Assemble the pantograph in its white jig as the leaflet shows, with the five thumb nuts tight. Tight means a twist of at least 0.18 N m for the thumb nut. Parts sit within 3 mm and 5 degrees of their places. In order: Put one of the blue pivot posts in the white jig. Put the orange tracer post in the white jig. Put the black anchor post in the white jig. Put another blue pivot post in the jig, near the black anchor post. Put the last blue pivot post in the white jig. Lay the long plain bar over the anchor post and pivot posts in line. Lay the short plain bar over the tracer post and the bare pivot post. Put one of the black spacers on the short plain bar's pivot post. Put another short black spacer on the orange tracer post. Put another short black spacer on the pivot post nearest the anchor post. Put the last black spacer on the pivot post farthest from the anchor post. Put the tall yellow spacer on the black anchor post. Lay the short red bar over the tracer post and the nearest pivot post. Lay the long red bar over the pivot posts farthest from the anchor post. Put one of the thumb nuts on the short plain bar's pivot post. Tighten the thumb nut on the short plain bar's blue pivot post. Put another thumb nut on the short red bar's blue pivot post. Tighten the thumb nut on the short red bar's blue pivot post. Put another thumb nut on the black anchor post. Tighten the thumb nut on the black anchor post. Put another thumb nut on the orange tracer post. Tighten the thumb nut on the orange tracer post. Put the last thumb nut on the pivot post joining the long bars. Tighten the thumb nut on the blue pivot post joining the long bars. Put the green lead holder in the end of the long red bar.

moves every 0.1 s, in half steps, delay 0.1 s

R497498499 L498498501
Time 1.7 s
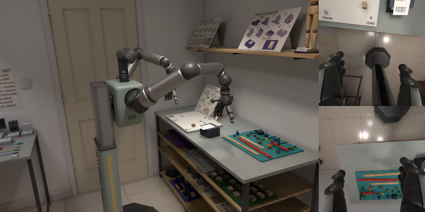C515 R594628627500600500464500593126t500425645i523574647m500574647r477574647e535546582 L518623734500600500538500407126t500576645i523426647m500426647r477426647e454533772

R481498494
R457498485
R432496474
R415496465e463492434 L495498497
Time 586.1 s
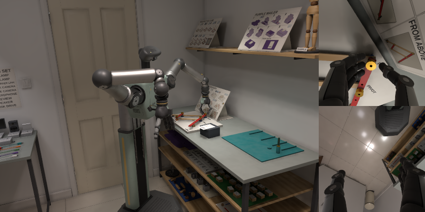C515 R497625572500600500553501585126t500425645i523574647m500574647r477574647e425547564 L598680824500600500598500481033t500526645i523476647m500476647r477476646e539561813

L496498501500394500500t500498500i500502500m500502500r500501500
L496498501500392500500t500494500i500505500m500505500r500505500
L498498501500400500500m500505500
L497498499498438501500t500494500i500505500m500505500
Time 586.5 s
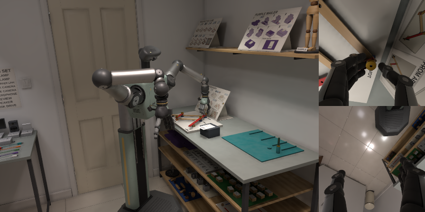C515 R497625572500600500553501585126t500425645i523574647m500574647r477574647e425547564 L598680825501600501577499564026t500522645i523480647m500479647r477480646e535567816

Lt500494500i500505500m500501500r500505500
L500498500500496500500t500499499i500501500m500501499r500499500
L500498500t500495498i500501499m500504498r500502499
Lt500490495i500504498m500508497r500504498
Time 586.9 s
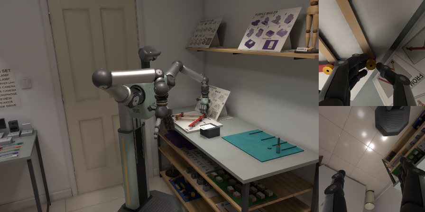C515 R497624572500600500553501585126t500425645i523574647m500574647r477574647e425547564 L598680825500600500570500572022t500519645i523483646m500479647r477482646e535567817

L497498499500506500500t500484493i500507497m500511497r500508497
L497496499500534500500t500486494r500506498
L497496499500564500500m500512497r500504499e505494496
L495496497502578499500i500502500r500502500
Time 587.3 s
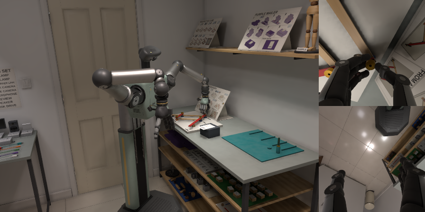C515 R498624573500600499553501585126t500425645i523574647m500574647r477574647e425547564 L598681825500600500581500558019t500516643i523489644m500479647r477488644e536567816

L495496497501580497500i500502500m500514496r500502500
L496498499500582500500
L496498499500582500500t500487495
L496498499500580500500
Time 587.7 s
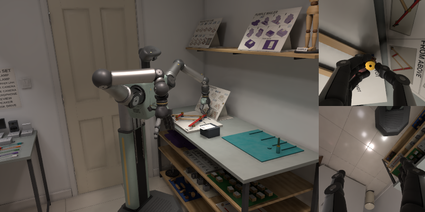C515 R497624572500600499553501585126t500425645i523574647m500574647r477574647e425547564 L598681824500600500600500503019t500516643i523490644m500479647r477490644e537564815

L494496500499580498500
L494496502499580498500t500488495e504488494
L494498502501580497500
L494498500501580497500t500489496i500499500m500513496
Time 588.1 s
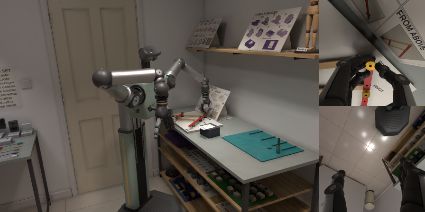C515 R497624572500600499553501585126t500425645i523574647m500574647r477574647e425547564 L598680824500600500584500446019t500516644i523491644m500479647r477490644e539561813

L494496500500580500500r500499500
L494498502500582500500t500490496
L494498502502582499500i500499501r500499501
L492498501500582500500
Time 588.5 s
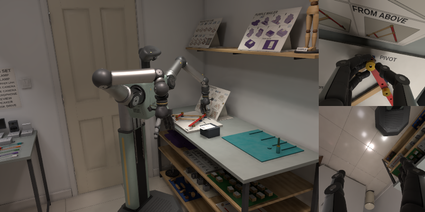C515 R498625572500600499553501585126t500425645i523574647m500574647r477574647e425547564 L599680824500600501532500405019t500516644i523490644m500480647r477490644e542557810

L488498502500576500500m500511497
L488498502500548500500t500490496
hold
Lt500491497r500499500
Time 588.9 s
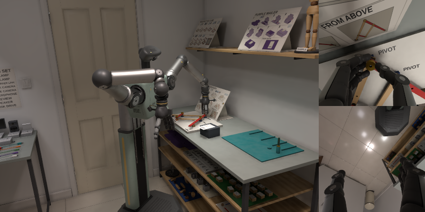C515 R497625572500600500553501585126t500425645i523574647m500574647r477574647e425547564 L598680824500600500496500400019t500516644i523489645m500479647r477489645e544555808

Li500499500
Lt500494498m500508498
Lt500498499i500499500m500503499r500501500
Lt500500499m500499500r500501500
Lt500501500r500499500
Li500499500m500499500
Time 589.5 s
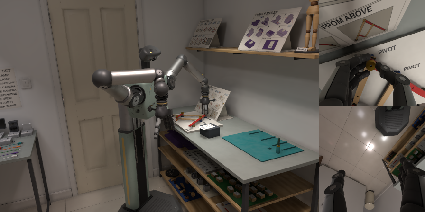C515 R497625572500600500553501585126t500425645i523574647m500574647r477574647e425547564 L598680824500600500496500400021t500518644i523488645m500479647r477489645e544554808

Lt500501500m500498500r500498500
Lt500502500i500497500m500496500r500496500
Lt500506500i500491501m500495500r500491501
Lt500507500i500490502m500497500r500491502
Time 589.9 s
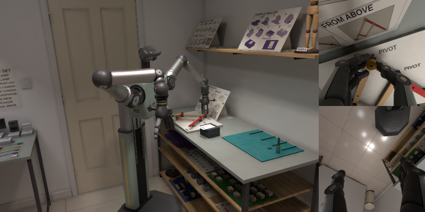C515 R497625572500600500553501585126t500425645i523574647m500574647r477574647e425547564 L598680824500600500496500400028t500521645i523485645m500476647r477485645e544554808

Lm500500499r500492501
Lt500503500i500495501r500495501
hold
Li500498500m500501500
hold
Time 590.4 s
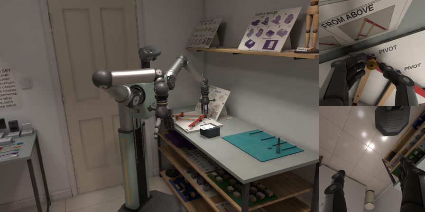C515 R497625572500600500553501585126t500425645i523574647m500574647r477574647e425547564 L598680824500600500496500400033t500526645i523477647m500476646r477477646e544554808

hold
L498482501t500504500i500496500m500496500r500495500e490494501
L498462501i500496500
L497442499
L497430499
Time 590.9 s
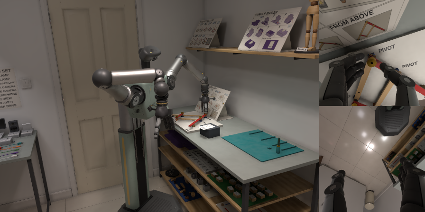C515 R497624573500600499553501585126t500425645i523574647m500574647r477574647e425547564 L598675824500600500496500400038t500529645i523473647m500473646r477473647e542553808

L497434499
L497450499
L498472501
L498490501
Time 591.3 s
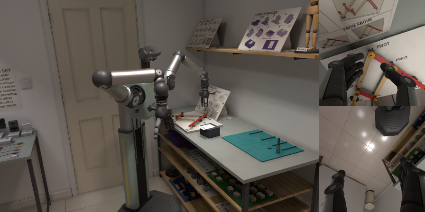C515 R497625572500600500553501585126t500425645i523574647m500574647r477574647e425547564 L598663824500600500496500400040t500530645i523472647m500472646r477472646e538544804

hold
L498498501
Li500499500
Lt500507502i500489502m500493502r500490502
Lt500521505i500469503m500479504r500469503
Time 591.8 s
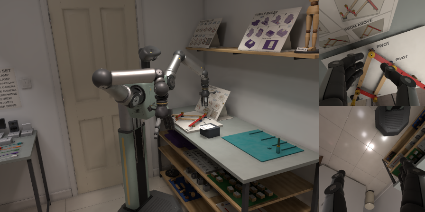C515 R497625572500600500553501585126t500425645i523574647m500574647r477574647e425547564 L598663824500600500496500400042t500531645i523470647m500471647r477471647e538544804

Lt500537503i500439491m500464502r500441492
Lt500537500i500443486m500464499r500443486
Lt500531495i500461485m500472496r500459484
Lt500517495i500483490
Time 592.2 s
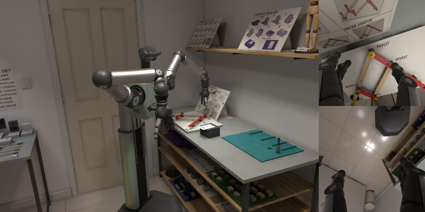C515 R497624572500600500553501585126t500425645i523574647m500574647r477574647e425547564 L598663824500600500496500400117t500567648i523410638m500433649r477410638e538544804

Lt500509497i500489492r500490493
Li500491493r500492494
hold
B504498499
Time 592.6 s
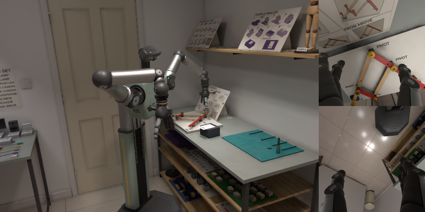C515 R497625572500600500553501585126t500425645i523574647m500574647r477574647e425547564 L598663824500600500496500400126t500576645i523399630m500426647r477398630e538544804

B510494496
B517490493
B524486491
B531482489
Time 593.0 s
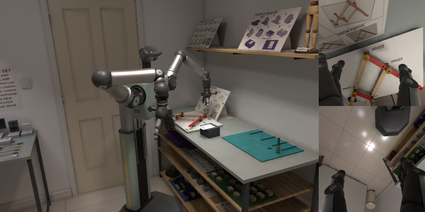C515 R498624566500600499554501584126t500425645i523574647m500574647r477574647e426547558 L604663815500600500494500400126t500576645i523398629m500426647r477397629e544544796

B537479486
B542476484
B547472482
B551469481
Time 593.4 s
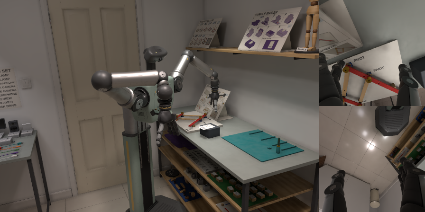C515 R502624546500600499558501581126t500425645i523574647m500574647r477574647e429547542 L619663790500600500490500401126t500576645i523398629m500426647r477397629e558544774

B555467479
B558465478
B560464477
B562463477
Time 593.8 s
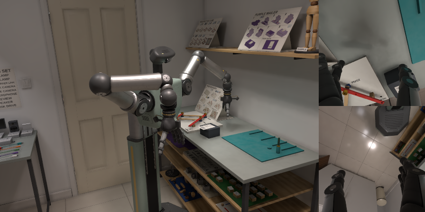C515 R505624517500600500563501577126t500425645i523574647m500574647r477574647e432547519 L638663754500600500483500401126t500576645i523398629m500426647r477397629e576544742

B561464477
B560464477
B559465477
B558466478
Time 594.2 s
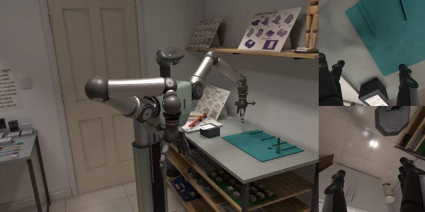C515 R507625487499600500569501573126t500425645i523574647m500574647r477574647e434547494 L655663714500600500477500403126t500576645i523398629m500426647r477397629e593544706

B555467479
B551469481
B547472482
B543475483
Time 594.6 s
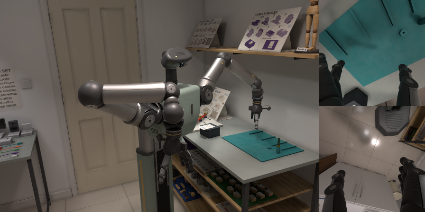C515 R506625464499600500572501569126t500425645i523574647m500574647r477574647e434547477 L666663682500600501471500404126t500576645i523398629m500426647r477397629e602544682

B536479486
B530483489
B524486491
B516490494
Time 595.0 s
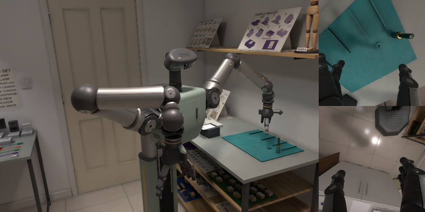C515 R505625446500600500575500566126t500425645i523574647m500574647r477574647e433547460 L674663657500600501467501406126t500576645i523398629m500426647r477397629e611544656

B510494496
hold
hold
hold
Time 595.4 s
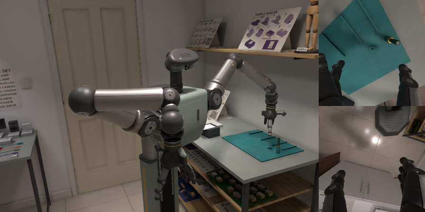C515 R504625443500600500576500565126t500425645i523574647m500574647r477574647e432547457 L675663653500600500467500406126t500576645i523398629m500426647r477397629e613544652

hold
hold
hold
hold
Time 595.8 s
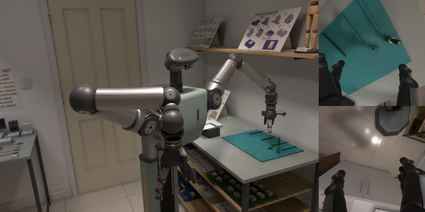C515 R505625443499600500576501565126t500425645i523574647m500574647r477574647e433547457 L676663653500600500467500406126t500576645i523398629m500426647r477397629e613544652

hold
L498490501t500499500m500501500
L499482498500498500500t500495500m500504500
L500482494500496500500t500492500m500507500
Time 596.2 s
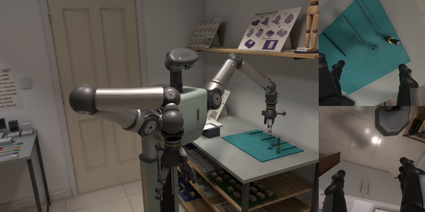C515 R504624443499600500576501565126t500425645i523574647m500574647r477574647e433547457 L676661653500600500467500406126t500574645i523398629m500428647r477397629e612543652

L501484489500494500500t500490500m500510500
L502488487500492500500t500490499m500511499
L504490486500492500500t500491499m500511499
L506492485500492500500t500493500m500511500
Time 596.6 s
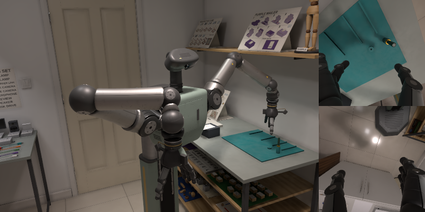C515 R504625443499600500576501565126t500425645i523574647m500574647r477574647e433547457 L676659651500600500472500404107t500564645i523398629m500439647r477397629e612543652

L505494484500490500500t500494500m500510500
L504496482499490498500t500494500m500511501
L505496484499490498500t500493499m500512500
L505496484500490500500t500492499m500512500
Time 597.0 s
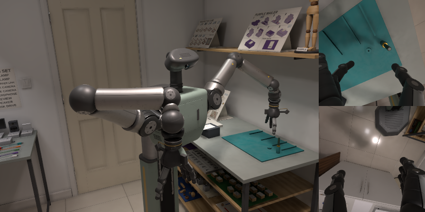C515 R504625443499600500576501565126t500425645i523574647m500574647r477574647e433547457 L678658647501600500479500402085t500556645i523398629m500453647r477397629e613543651

L504498482500490500500t500492500m500511500
L504498482500490500500t500492500m500511500
L505498484500490500500t500491500m500512500
L505498484500490500500t500491500m500512500
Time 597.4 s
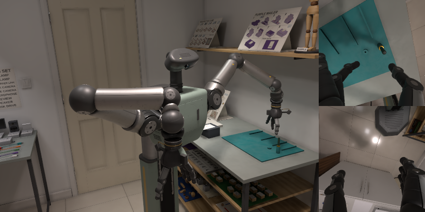C515 R504625443499600500576501565126t500425645i523574647m500574647r477574647e433547457 L680658643500600500487500401064t500548645i523398629m500466647r477397629e615544651

L505498484500490500500t500491500m500512500
L503500484500490500500t500491500m500507500
L504502482500490500500t500490500m500505500
L505502484502490499500t500488500m500504500
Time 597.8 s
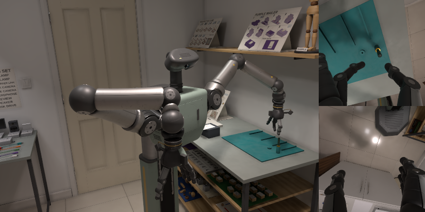C515 R504625443499600500576501565126t500425645i523574647m500574647r477574647e433547457 L681659639500600500495500400044t500538645i523398629m500477647r477397629e617546650

L505502484501492497500t500488500
L503504484499492498500t500488500
L503506484500492500500t500497499m500505499
L503510489500492500500t500492497i500503503m500514495r500502502
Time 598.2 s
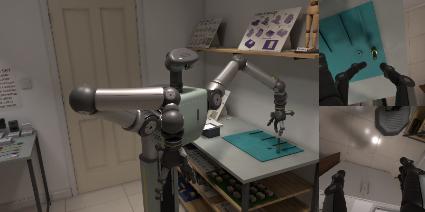C515 R504624443500600500576501565126t500425645i523574647m500574647r477574647e433547457 L683660635501600501501501400029t500526645i523398629m500480647r477397629e618547650

L501512491500494500500t500498500i500500499m500499500r500500499
L501514496t500498500m500499500
L497516499t500493499i500501501m500505498r500501501
Lt500500501i500497498m500496501r500498498
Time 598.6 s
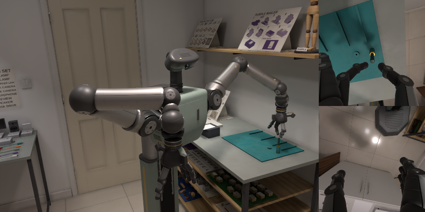C515 R504625443499600500576501565126t500425645i523574647m500574647r477574647e433547457 L683663634500600501504501400022t500523644i523401632m500484645r477401632e620550650

L498500501m500497501
Lt500501501m500493502r500496497
hold
L498500501t500499500
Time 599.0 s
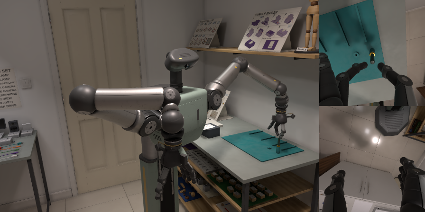C515 R504625443500600500576501565126t500425645i523574647m500574647r477574647e433547457 L684664634501600501504501400024t500523645i523399631m500481646r477399630e620550650

L498514501
L498528501
L498534501
L498526501
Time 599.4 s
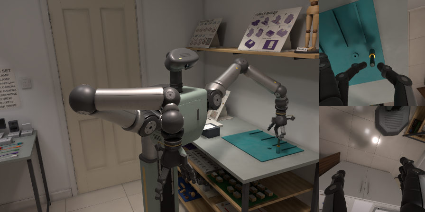C515 R504625443500600500576501565126t500425645i523574647m500574647r477574647e433547457 L684668634500600501504501400024t500522645i523399631m500480646r477397629e622552650

L496516501
hold
hold
hold
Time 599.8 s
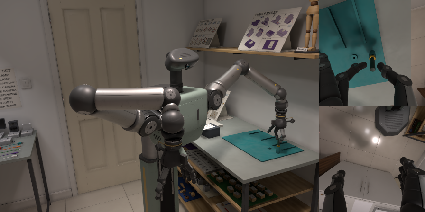C515 R504625443499600500576501565126t500425645i523574647m500574647r477574647e433547457 L683671634501600501504501400024t500522645i523399631m500480646r477397629e623554650

L498498501t500497500m500502500
Lt500495500m500504500
hold
Lt500495500m500504500
Lt500495500m500504500
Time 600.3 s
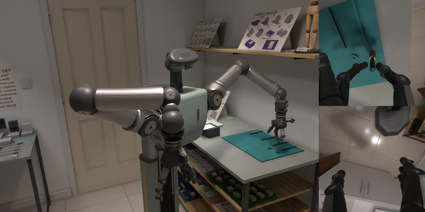C515 R504624443499600500576501565126t500425645i523574647m500574647r477574647e433547457 L684671634501600501504501400016t500518645i523399631m500484646r477397629e623554650

Lt500495500m500504500
Lt500495500m500504500
Lt500499500m500500501
Lt500496498i500499499m500507497r500502502
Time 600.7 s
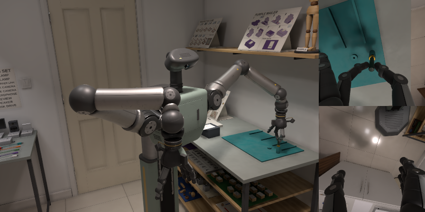C515 R504625443499600500576501565126t500425645i523574647m500574647r477574647e433547457 L684671634501600501504501400011t500514645i523399631m500486647r477397629e623554650

Lt500492496i500502502m500515493r500506505
Lt500488494i500506505m500520490
Li500508506m500518492r500506505
L498492501i500508506m500518492r500506505
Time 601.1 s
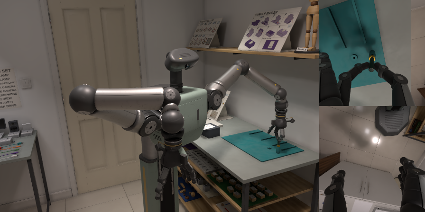C515 R504625443499600500576501565126t500425645i523574647m500574647r477574647e433547457 L684671634501600501504501400008t500513644i523404635m500488646r477403634e623554650

L497482499i500506504r500506505
L497464499i500507504r500507505
L496446501i500506504
L498432501i500506504
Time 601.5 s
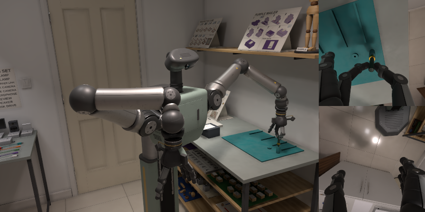C515 R505624443499600500576501565126t500425645i523574647m500574647r477574647e433547457 L684665634501600501504501400008t500513644i523412640m500488646r477410639e621550650

L497426499i500506503r500504502e478466497
L496430499i500503501r500504502
L496444501t500489496r500504503
L498464501i500503501r500505503
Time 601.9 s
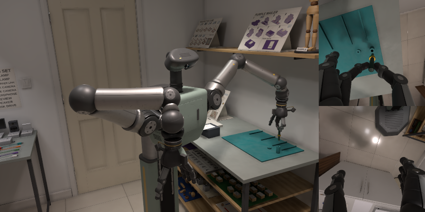C515 R504625443499600500576501565126t500425645i523574647m500574647r477574647e433547457 L683650634501600501504501400008t500513644i523417643m500488646r477414642e616543649

L498484501i500505502r500504502
Lr500499499
Lr500499499
L498498501t500489495r500501500
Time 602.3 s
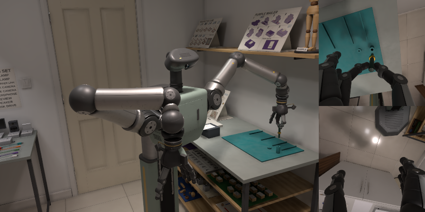C515 R504625443499600500576501565126t500425645i523574647m500574647r477574647e433547457 L684649634501600501504501400008t500513644i523421645m500488646r477417643e615542648

B499500503
Lr500503501 B496501512
Lr500504502 B492501524
B488502537
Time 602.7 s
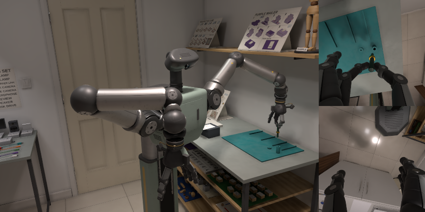C515 R508625444499600500573500568126t500425645i523574647m500574647r477574647e436547456 L680649641500600501507501400008t500513644i523422645m500488646r477420644e612542653

B484503549
B481503558
B478503566
B476503572
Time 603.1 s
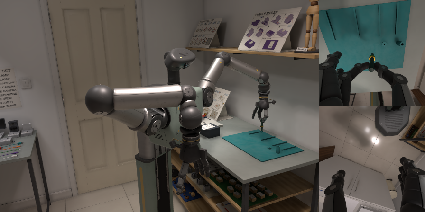C515 R525624453500600500561501579126t500425645i523574647m500574647r477574647e452547452 L662649676500600501524501403008t500513644i523422645m500488646r477422645e592542676

B475503576
B475503576
B476503574
B477502570
